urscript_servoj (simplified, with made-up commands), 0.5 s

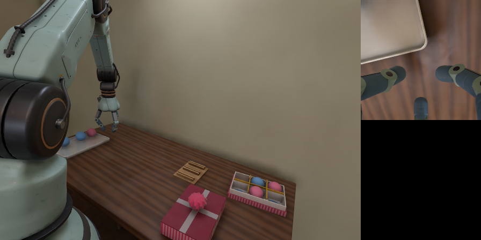R joints -40 40 88 -8 45 85, 409 363 82, 0 0 -100, 77 -64 0, 41, tips 0 -29 146, 25 14 146, -25 15 146. Torso joints 260. Base. Camera -124 -356 435, 80 50 -33, 55 -83 7
servoj([-0.6990, 0.7026, 1.5421, -0.1385, 0.7846, 1.4877])
rq_move(181)
set_thumb([0.000, -0.029, 0.146])
set_index([0.025, 0.014, 0.146])
set_middle([-0.025, 0.015, 0.146])
set_torso([0.260])
set_base([0.000, 0.000, 0.0000])

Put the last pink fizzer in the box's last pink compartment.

servoj([-0.8497, 0.8773, 1.2223, -0.1362, 0.9334, 1.6362])
set_thumb([0.000, -0.028, 0.146])
